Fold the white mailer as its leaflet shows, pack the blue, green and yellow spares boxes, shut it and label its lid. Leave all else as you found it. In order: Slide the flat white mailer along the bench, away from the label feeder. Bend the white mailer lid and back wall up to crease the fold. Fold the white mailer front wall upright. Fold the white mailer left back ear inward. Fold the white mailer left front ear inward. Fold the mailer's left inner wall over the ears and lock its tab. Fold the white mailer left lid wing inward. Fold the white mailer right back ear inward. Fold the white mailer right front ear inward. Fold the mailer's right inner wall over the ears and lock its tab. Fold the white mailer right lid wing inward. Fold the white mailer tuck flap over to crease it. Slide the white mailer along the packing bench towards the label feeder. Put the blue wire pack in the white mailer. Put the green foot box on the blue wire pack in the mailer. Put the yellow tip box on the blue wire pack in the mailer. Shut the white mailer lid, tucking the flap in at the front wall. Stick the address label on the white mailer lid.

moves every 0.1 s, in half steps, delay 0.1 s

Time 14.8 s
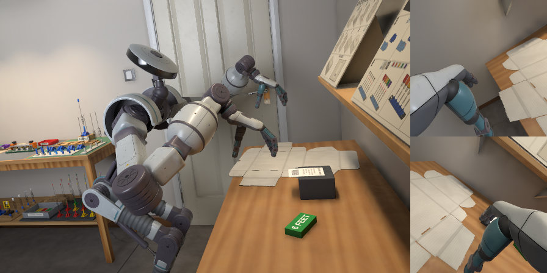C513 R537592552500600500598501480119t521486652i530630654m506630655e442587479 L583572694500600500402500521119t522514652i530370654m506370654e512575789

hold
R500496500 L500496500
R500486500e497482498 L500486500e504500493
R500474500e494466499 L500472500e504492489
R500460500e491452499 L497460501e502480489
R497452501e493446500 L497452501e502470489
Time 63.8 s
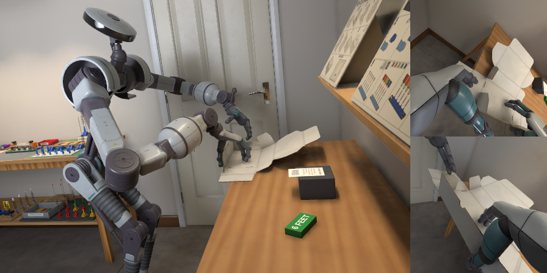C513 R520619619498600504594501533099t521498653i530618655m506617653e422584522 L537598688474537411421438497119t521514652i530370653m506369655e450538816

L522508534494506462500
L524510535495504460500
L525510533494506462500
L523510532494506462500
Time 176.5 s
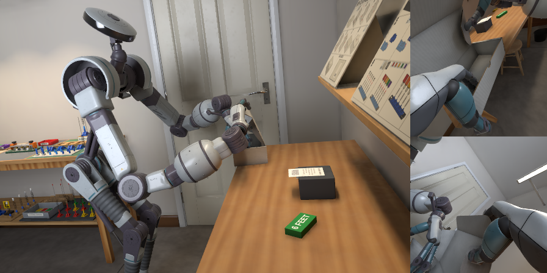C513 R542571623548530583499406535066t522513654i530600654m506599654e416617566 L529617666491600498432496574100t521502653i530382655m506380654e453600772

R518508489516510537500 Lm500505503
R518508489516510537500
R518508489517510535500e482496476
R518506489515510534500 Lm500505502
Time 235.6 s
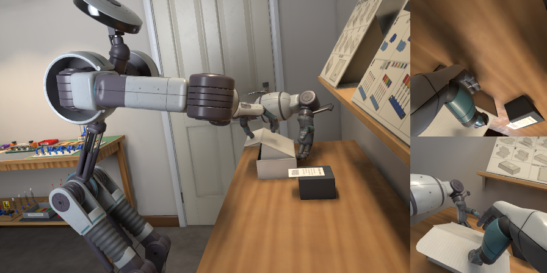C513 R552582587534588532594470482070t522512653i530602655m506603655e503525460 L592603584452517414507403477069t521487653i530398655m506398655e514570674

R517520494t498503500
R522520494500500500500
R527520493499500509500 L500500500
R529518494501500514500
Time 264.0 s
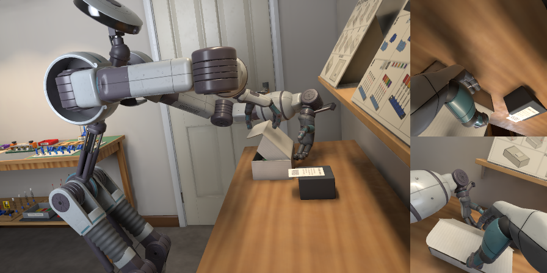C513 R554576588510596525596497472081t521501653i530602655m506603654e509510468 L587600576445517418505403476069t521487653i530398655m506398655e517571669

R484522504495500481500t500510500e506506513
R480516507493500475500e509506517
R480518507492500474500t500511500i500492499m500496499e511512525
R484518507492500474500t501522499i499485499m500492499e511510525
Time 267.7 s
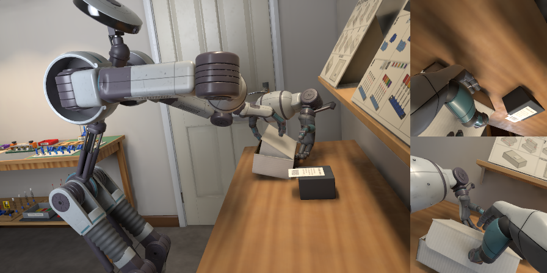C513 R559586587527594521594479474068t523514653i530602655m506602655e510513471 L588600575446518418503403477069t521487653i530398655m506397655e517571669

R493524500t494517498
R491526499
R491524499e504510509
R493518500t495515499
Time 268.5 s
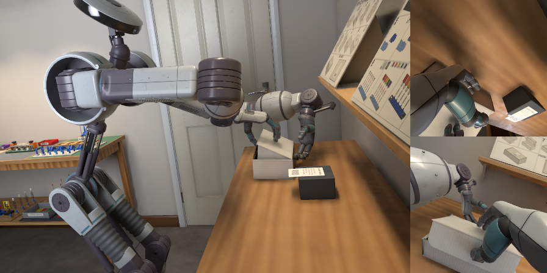C513 R554590588528594521594478473063t518519653i530602655m506602655e511517473 L588600575446518418504403477068t521487653i530398655m504398654e517571669

R517474494t500508499 Lm499499500
R520472493t501507500e498478496
R515480495t501504500e498482499
Rt501502500e499488497 Lm500499500
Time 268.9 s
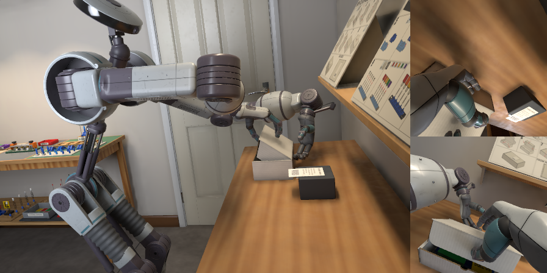C513 R556585587529594521594477473061t519521653i530602655m506602655e510513472 L588599575445518418504403476069t521487653i530398655m504397654e517571669

Rt501501500
Rt501500500 Lm501499501
Rt502499500
Rt502499500
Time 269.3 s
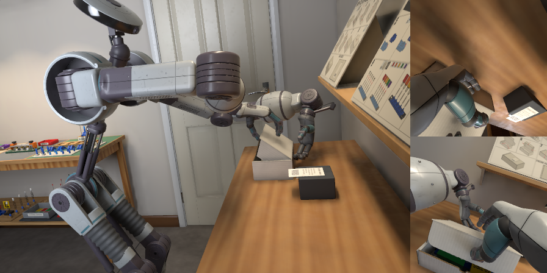C513 R557585587529594521594477474064t520518653i530602655m506602655e510513471 L587600576445518418504403476068t521487653i530398655m505398655e517571669

Rt502499500
Rt502500500 Lm500498500
Rt502500500
R504504500
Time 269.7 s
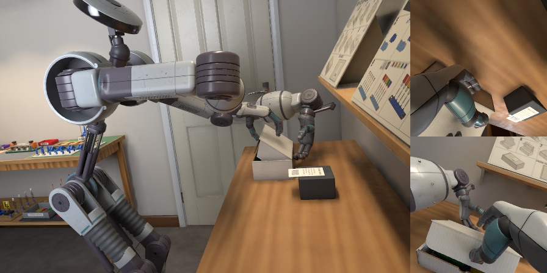C513 R557585587529594520594477474068t521514653i530602655m506602655e510513471 L587600576445518418505403476069t521487653i530398655m505397655e517571669

R508510498501500503500t502501500 Lm500499500
R511518497501500505500
R509524496503502511500 Lm500499500
R505528499505502512500t501505501
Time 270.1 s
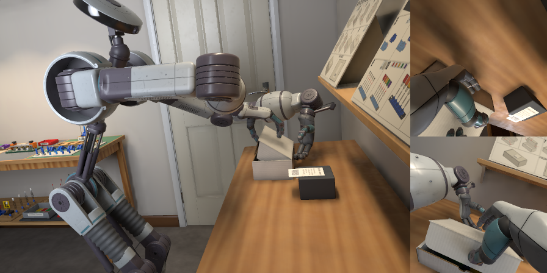C513 R557588587525594521595481473071t523511653i530602655m506602655e510515471 L588600576445518418504403476069t521487653i530398655m506398654e517571669

R500532500503500511500e498514499
R496534502502500508500t500507500e500512500
R494532503t499508500
R494528503t499509500
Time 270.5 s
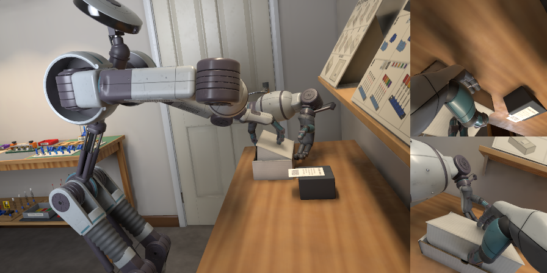C513 R556594587519595523595487473071t522511653i530602655m506603654e510518471 L588600576445518418504403476069t521487653i530398655m507398654e517571669

R497518501
Rt499509499 Lm499499500
hold
Rt499510499m499498501 Lm498499500
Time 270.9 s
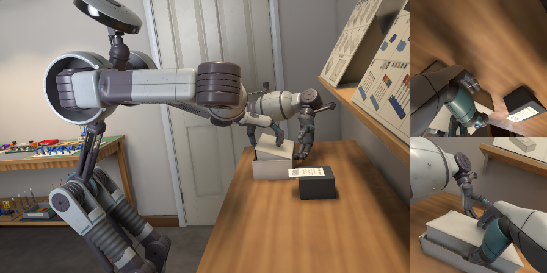C513 R556595588521595522595486473071t522511653i530602655m506604654e510519471 L588600576445518418504403476069t521487653i530398655m507397654e517571669

Rt499507500i500503500m499501501
R500506500t499503500i500507499m499505501 Lm498499501
R498504499503500506500t499499500i500510499m499510501
R497502501504500509500t499495501i500510500m499514501
R497502501504500509500t499494500i500506500m499511500
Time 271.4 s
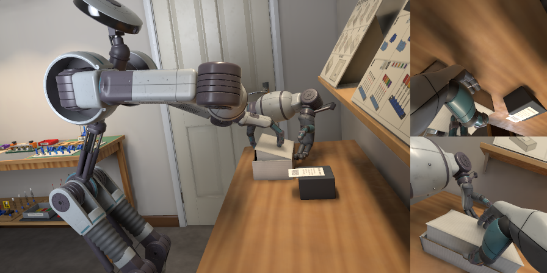C513 R555596588518596523595488472084t521508653i530612655m505613655e510519471 L588600576445518418504403476069t521487653i530398655m505398655e517571669

R494502503502500508500t500494500m500503499
R491502504504500509500t501495500m501498500
R491502504505500512500t501497500m501496500
R492506502504500514500m501495500 Lm501500500
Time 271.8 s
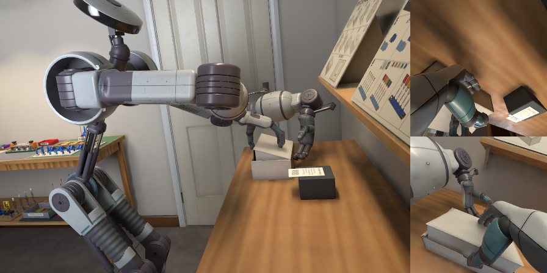C513 R554596588513596525596495472095t521502654i530615655m506619654e509520470 L587600576445518418505403476069t521487653i530398655m505397655e517571669

R492508502504500514500m500494500e499496495 L503500499m501501499
R495510501505500515500m500494500
R497508501505500515500 L505500499
R499508502505500515500m500495500 L506500497
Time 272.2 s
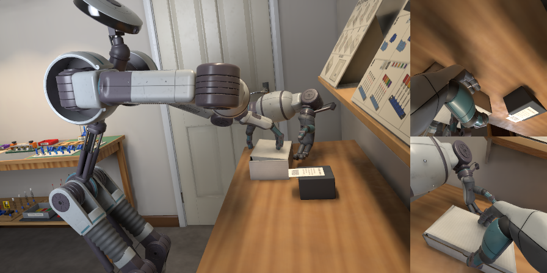C513 R552597589505596527596503472093t521502654i530615655m506616654e509520469 L588600576445518418505403476069t521487653i530398655m506398654e517571669

R499506502505500512500 L508500498
R500508500504500509500m499496501 L508500498
R500508500503500506500
R500506500501500505500
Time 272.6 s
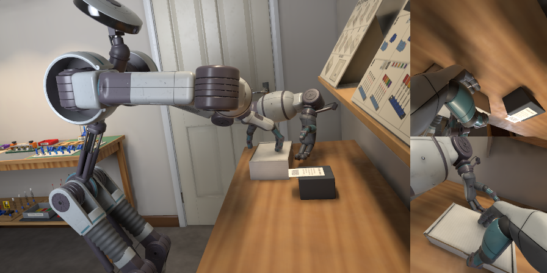C513 R552598589499595530596510472092t521502654i530615655m506613654e508521468 L589600575445517418505403476069t521487653i530398655m506398654e518570667

hold
hold
R497506501m499499501
R497502501
hold
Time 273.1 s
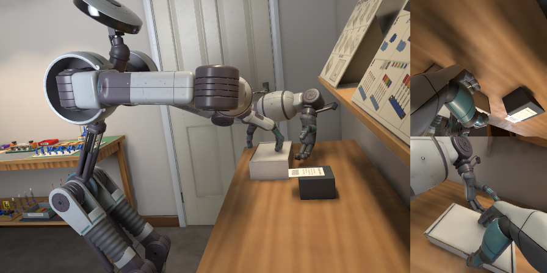C513 R552597589498595530595510472092t521502654i530615655m506614655e508520468 L589600575445518418505403476069t521487653i530398655m506398654e518570667

R500500500
R500498500
R500496500m499499500
R500494500 L496498500501494491500
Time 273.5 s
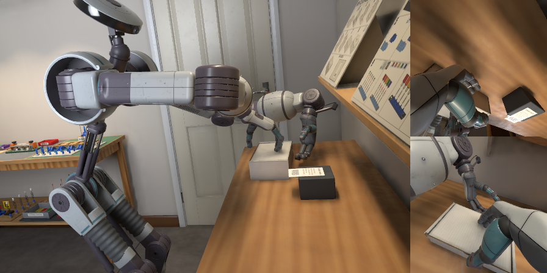C513 R552597589497595530595511472092t521502654i530615655m505613655e508520468 L589600575445518418505403476069t521487653i530398655m506398654e518570667

R501490498m500501500 L491494499504488481500
R498472499m501502500e499478497 L486490501504484472500
R494452494e498466492 L486488501506482469500
R487434479e489456475 L484488500506482466500
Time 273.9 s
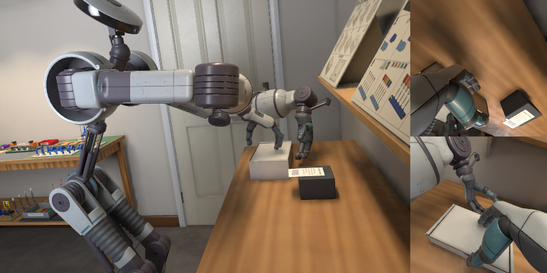C513 R552591588497595530595512472092t521502654i530615655m506615655e508516467 L588598575457529414491404473069t521487653i530398655m506398654e512571677

R475436463e480458458 L482490499506484466500
R476438458e477460456 L487486499504492465500
R477456464e479472465 L488490500505502468500
R487476479 L496492500502504480500
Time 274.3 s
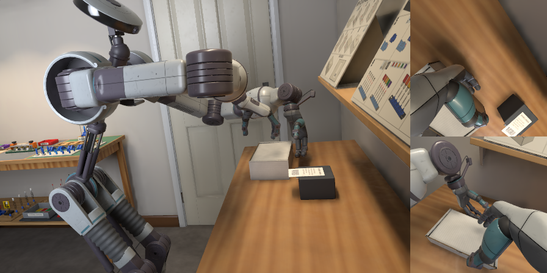C513 R547580581498595530595511472093t521502654i530615655m506615655e504509459 L585597575471540413470410468069t521487653i530398655m506398654e505571686

L499498502500502493500
hold
R502500501 L502502501
hold
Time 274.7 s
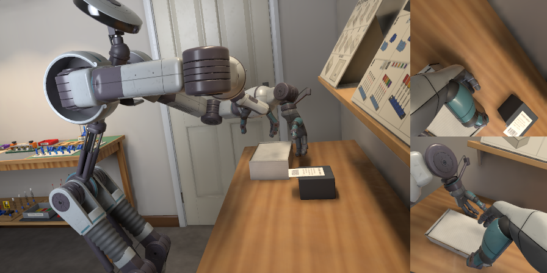C513 R547579580497595530595512472093t521502654i530615655m506615655e503508458 L585597575471541413467411469069t521487653i530398655m506398654e504571687

hold
R500500500
hold
L500500500
hold
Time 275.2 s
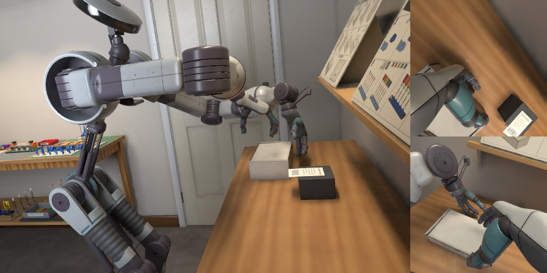C513 R546579580497595530595512472093t521502654i530615655m506615655e503508458 L585596575471541413467411469069t521487653i530398655m506398654e504571687

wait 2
Rt500498500i499502500m500493498
Rt500493500i496507500m500472489
Rt500488499i494511499m501447464
Rt500488498i493508499m502451447
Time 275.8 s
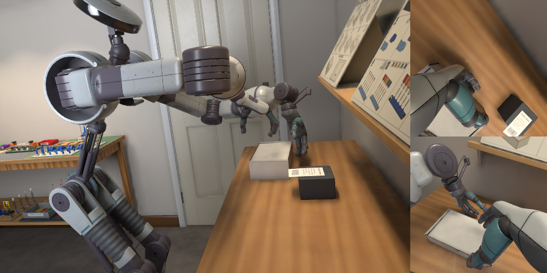C513 R546579580497595530595512472090t521497654i527620655m506594648e503508458 L585596575471541413467411469069t521487653i530398655m506398654e504571687

Rt500492498i495507498m502472457
Rm501492479
Rt500498500m501497491
Rm500500494
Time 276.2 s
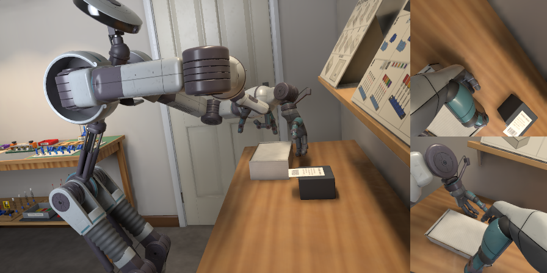C513 R546579580497595530595512472084t521487652i521629653m508555599e503508458 L585596575471541413467411469069t521487653i530398655m506398654e504571687

hold
hold
R502502485507506504500t500507501i500490502 L499496502502512489500t500497500i500503500m500503500
R503504467515514511500t500511501i500486502 L499492502506522478500t500496500i500502500m500501500
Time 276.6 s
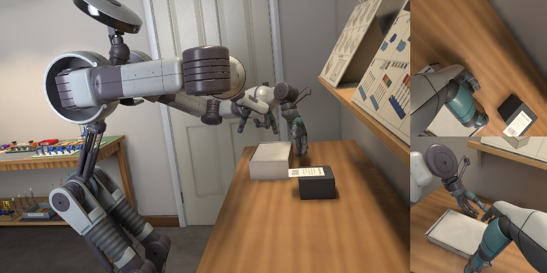C513 R546579580497595530595512472085t521486652i521629652m508555593e503509457 L585596575471541414467411469068t521487653i530398655m506398654e505571687

R503506451523518516500t500511501i500485502 L499490502506528473500t501489500i500507500m500503500
R502508445527520518500t500510500i500488500e454530436 L499490502504528472500t500499500i500501500
R503510444527522518500t500510500i500489500e450528434 L500492504504528472500m500501500
R503510446526522520500t500510500i500490500e448530438 L499490506504526472500
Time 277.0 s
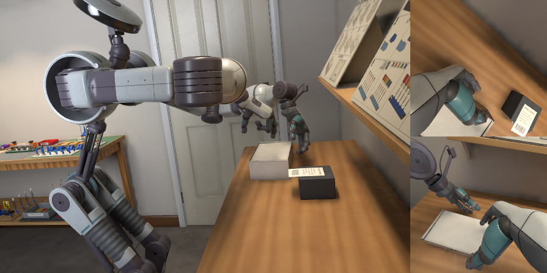C513 R547580571492589546589527463061t521501653i521610655m508555593e494515444 L585595576464550422445420474059t522481653i530402655m506401654e505569689

R503508446526522520500t500511500i500490500e446530441 L497490505504526472500
R503508444526522520500t500511500i500489500e444528442 L498490503504526472500
R501512443527522518500t500511500i501489500e442530445 L496492502506528473500
R503510444528522519500t500511500i501489500e439528446 L498490503506528473500
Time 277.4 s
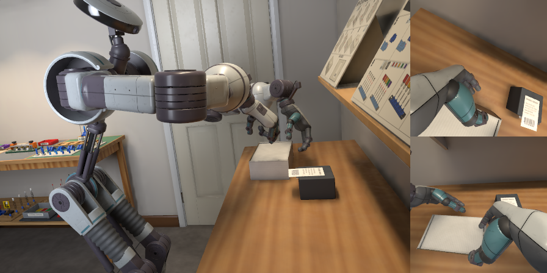C513 R547581561489578562577546456041t521514653i521597655m508555593e483521433 L584593577461560431427434484062t521483653i530401655m506401654e505567691

R502510445528522519500t500510500i501490500 L498490503503528474500
R501510447526522520500t500510500i500495500 L497492505503526474500
R501510447526522520500t500509500i500496500 L495492504504526472500
R502510445526522520500t501504499i501493499m500500499 L495490504506528473500e495486516
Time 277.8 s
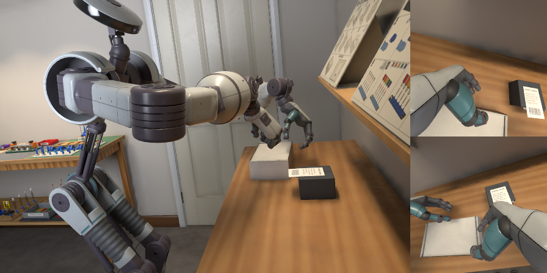C513 R547582551491563577563564455024t521526653i523587655m508555593e471526424 L584592578461570441414449497062t521483653i530401655m506401654e504566694

R502512445527522518500t500499500i500499500m500499500 L495492504506528473500e495486516
R501512447527522518500t500501500i500500501 L496490502503528474500e494488515
R499512446528522519500t500504500i500497500 L496492502503526474500
R498510448526522520500t501514497i502486496m500500497 L495490504503526474500
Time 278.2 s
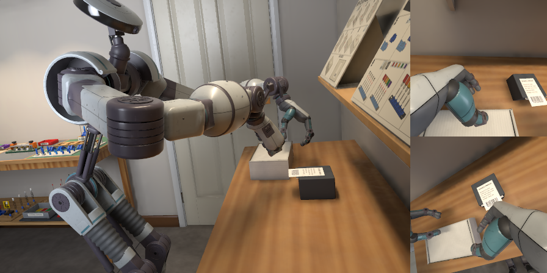C513 R548584541497546588547579460020t522529653i523584655m508554593e459531417 L583590579464579451407466514062t521483653i530401655m506401654e503563696

R498512448526522520500t500501500i500501500m500501500 L494492506504528472500
R500510449527522518500t499498501i499506501e449510477 L495492504504528472500
R500512449527522518500 L495492504506526473500
R498512448526522520500 L494490503505526475500
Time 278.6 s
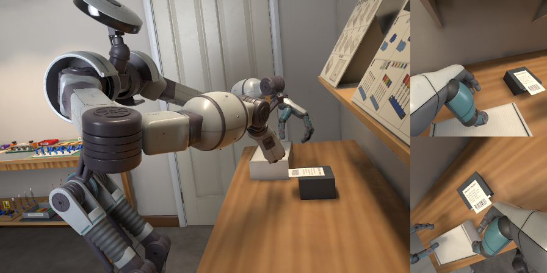C513 R548585531506529595530591470016t521533653i523583655m508555593e448533412 L582589581472587460406484531062t521483653i530401655m506401654e501562699

R498512448527522521500 L495492504503528474500
R498510448528522519500 L495492504503528474500
R497512450527522518500 L493492505504528472500
R500514452525522517500 L493490505504528472500
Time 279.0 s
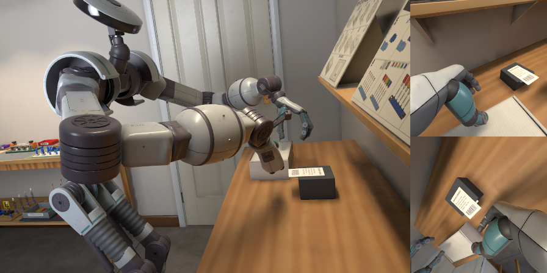C513 R548587520519513597513598485017t521532653i523584655m508555593e438537408 L582588582482593468412500548062t521483653i530401655m506401654e498560702

R503528458523518516500 L493492505505526475500
R512544468520516514500 L494492506505526475500
R518558481513510510500e503526506 L495494504505528475500
R524564491 L495494504503528474500
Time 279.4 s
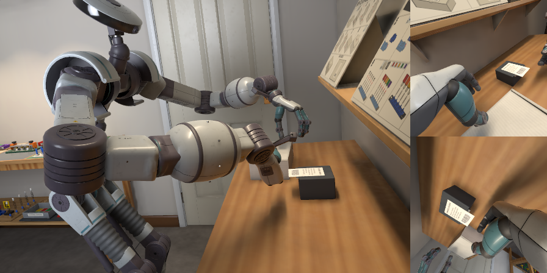C513 R550593512530501595501600499017t521532653i523584655m508555593e434541408 L581586583494596473425513564062t521483653i530401655m506401654e496559705

R526564499 L494496506504524477500
R522558501 L494494506502518480500
R512536503 L496496502502510489500
R504514500
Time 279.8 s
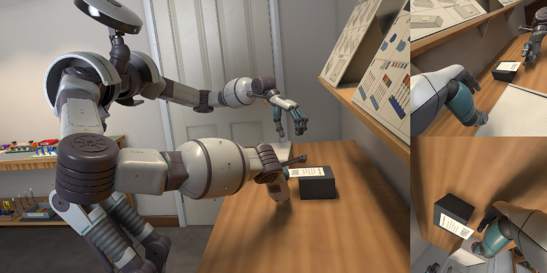C513 R555605512530500595500600500017t521532653i523584655m508555593e438547411 L580585584506597476438522575062t521483653i530401655m506401654e494558708

L500500500500502500500
hold
hold
hold
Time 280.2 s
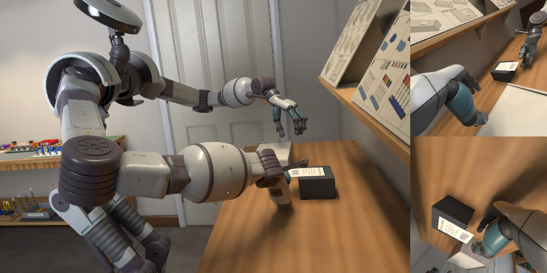C513 R555605512531500595500600500017t521532653i523584655m508555593e438547411 L580585584506597476439523576062t521483653i530401655m506401654e494558708

hold
R511500504t500503500i500498500
R522500506t500507500i500495500
R529500510500502500500
R527500509t500505500i500495500
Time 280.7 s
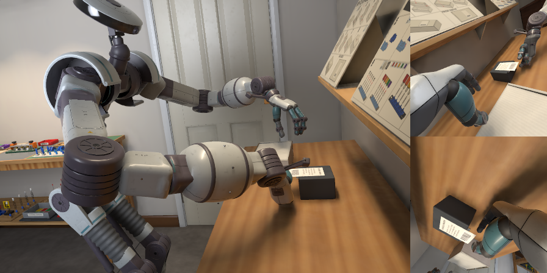C513 R557605512531500595500600500014t521535653i523582655m508555593e440548412 L580585584506597476439523576062t521483653i530401655m506401654e494558708

R518500506t500505500i501495500
Rt500505500i501495500 L500500500
Rt500505500i501495500
Rt500505500i500495500
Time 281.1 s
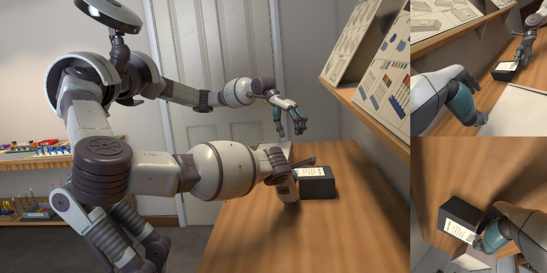C513 R561605514532500595500600500002t521542653i524575655m508555593e443549414 L580585584506597476439523576062t521483653i530401655m506401654e494558708

Rt500505500i500495500
Rt500505500i501495500
Rt500505500i501495500
Rt500504500i501495500
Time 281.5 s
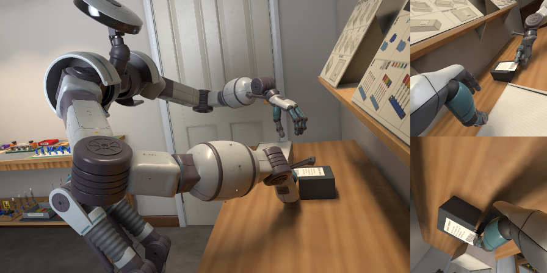C513 R561605514532500595500600500000t522548654i525569655m508555593e443549414 L580585584506597476439523576062t521483653i530401655m506401654e494558708

Rt500504499i500496499
Rt500509496i501491496m500499496
Rt501514494i502487494
Rm500500496
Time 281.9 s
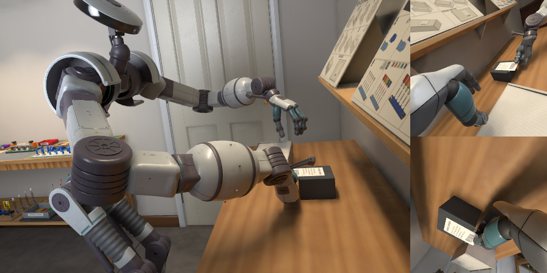C513 R561605514532500595500600500000t522551653i525567655m508554591e443549414 L580585584506597476439523576062t521483653i530401655m506401654e494558708

Rm500500496
R496490500t501512496m500500496
R490476501m500500496
R486454508m500500496e493472489
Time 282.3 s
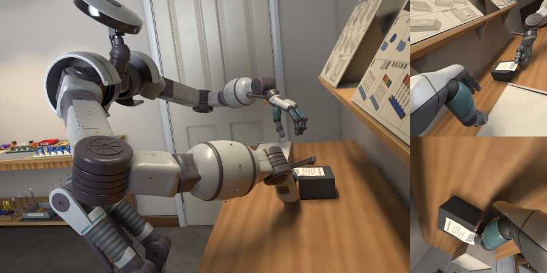C513 R561604514532500595500600500000t521551652i525566654m508554586e442548413 L580585584506597476439522576062t521483653i530401655m506401654e494558708

R487432518e498462487
R486426540500500504500m500500496
R481442568497502512500
R478458594497504517500
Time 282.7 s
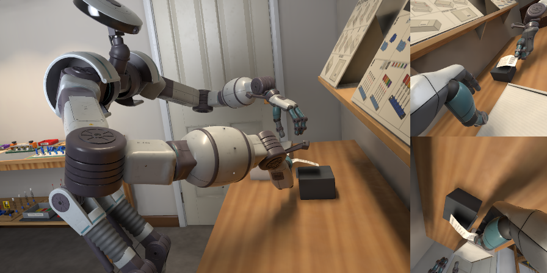C513 R557592519532501595498600499000t521551652i525566654m508554581e444540411 L580585584506597476439522576062t521483653i530401655m506401654e494558708

R476470606495504520500m500501498
R474478609495504520500e565472524
R473478611494506522500
R473478611494506522500
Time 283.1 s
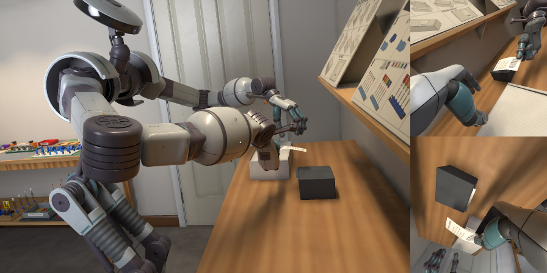C513 R552586540535509593484599496000t521551652i525566654m508555579e456535416 L580585584506597476439522576062t521483653i530401655m506401654e494558708

R473478611494504522500
R479484592494504518500
R487494557
R496500528500500504500e523492516
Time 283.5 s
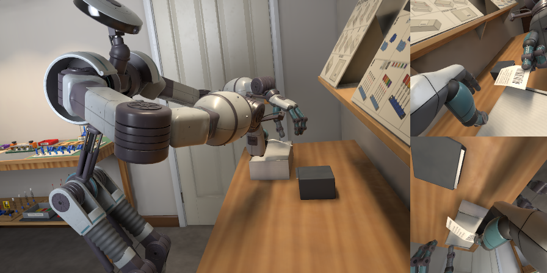C513 R548583560537518591471596493000t521551652i525566654m508556579e469532423 L580585584506597476439522576062t521483653i530401655m506401654e494558708

R496500523501498503500e527464513
R496498530501498503500e543416518
R499500525498500503500e549378524
R503502515498502503500e541386526
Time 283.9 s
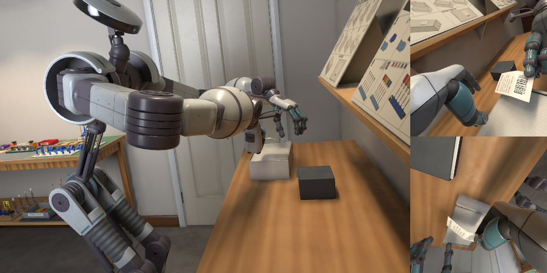C513 R547583566536518592470595493000t521551652i525566654m508556579e476518427 L580585584506597476439522576062t521483653i530401655m506401654e494558708

R502500513e530418524
R498504515498500503500e527448525
R504508530498500503500e542440543
R510516550e560428567
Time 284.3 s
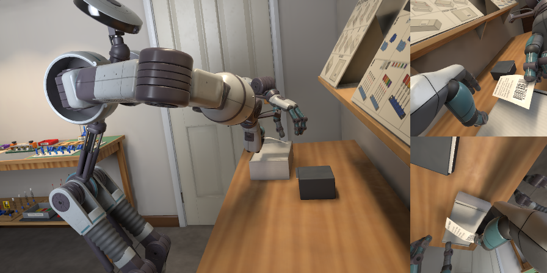C513 R547584569537520591468594493000t521551652i525566654m508556579e483504433 L580585584506597476439522576062t521483653i530401655m506401654e494557708

R515524562499500502500e566436578
R516526560e560458576
R512522539e538476550
hold
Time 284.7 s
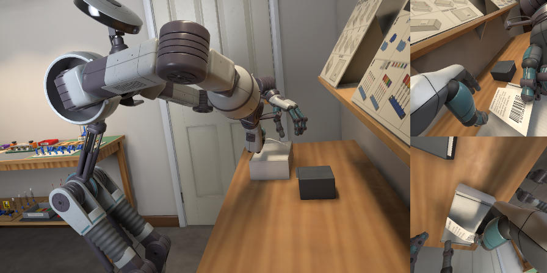C513 R550589580536521591467594492000t521551652i525566654m508556579e494495447 L580585585505597476439522576062t521483653i530401655m506401654e494558708

R500500500
hold
hold
hold
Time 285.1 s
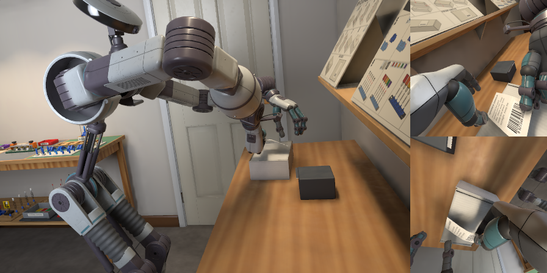C513 R550589581537520591467594492000t521551652i525566654m508556579e495494447 L580585584506597476439522576062t521483653i530401655m506401654e494558708

hold
R500500500
hold
hold
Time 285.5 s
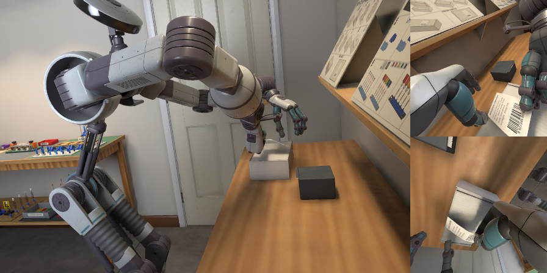C513 R550589581537521591467594492000t521551652i525566654m508556579e495494448 L580585584506597476439523576062t521483653i530401655m506401654e494558708

hold
R502500501 L496504479
L490506457
L485508443
